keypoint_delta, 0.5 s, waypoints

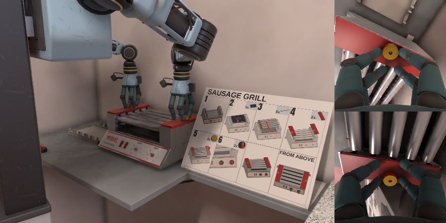R 52 283 1075, 0 100 0, 51 -1 86, 33, tips 19 -24 131, 19 25 131, -19 25 131, -19 -24 130. L -159 283 1268, 0 100 0, 28 0 96, 29, tips 19 23 131, 19 -23 131, -19 -15 128, -19 15 128. Base. Camera 445, 0 24 97, 100 1 0

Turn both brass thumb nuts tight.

R502500478556500509440501490t500505500i500495500m500494500r500505501 L495500519452499482547500518t500497500i500504499m500496502r500503502
